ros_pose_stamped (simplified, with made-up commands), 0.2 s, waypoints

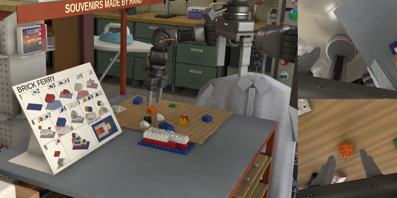R 400 -758 59, 5 -7 -100, -86 -52 -1, 51. L 458 5 397, 0 0 -100, 0 -100 0, 110. Base. Camera 992 965 639, -30 -91 -30, -95 30 3
right_pose: {position: {x: 0.3996, y: -0.7583, z: 0.0594}, orientation: {x: 0.870, y: -0.490, z: 0.039, w: 0.018}}
right_gripper: {position: 0.0513}
left_pose: {position: {x: 0.4575, y: 0.0051, z: 0.3973}, orientation: {x: -1.000, y: 0.000, z: 0.000, w: 0.001}}
left_gripper: {position: 0.1100}
base: {forward: 0.0000, left: 0.0000, turn_left: 0.000}

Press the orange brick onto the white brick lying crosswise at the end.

right_pose: {position: {x: 0.4040, y: -0.7594, z: 0.0591}, orientation: {x: 0.851, y: -0.525, z: 0.000, w: 0.003}}
left_pose: {position: {x: 0.4574, y: 0.0051, z: 0.3974}, orientation: {x: -1.000, y: 0.000, z: 0.000, w: 0.000}}
base: {forward: 0.0001, left: 0.0000, turn_left: 0.000}
